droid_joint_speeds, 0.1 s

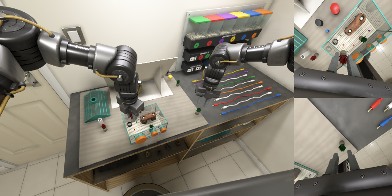R joints 103 43 -126 91 -66 18 -24, 505 -379 918, -17 6 -98, -33 -94 0, 27. L joints 105 0 -109 103 -68 10 -33, 450 8 978, 0 0 -100, -72 -69 0, 24. Torso joints 771. Base. Head -9 49. Camera 127 -12 1464, 65 -10 -75, -15 -99 0

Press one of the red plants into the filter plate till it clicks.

[0.00, 0.00, 0.00, 0.00, 0.00, 0.00, 0.00, 0.76, 0.00, 0.00, 0.00, 0.00, 0.00, 0.00, 0.00, 0.99, 0.000, 0.000, 0.000, 0.00, 0.00, 0.00]
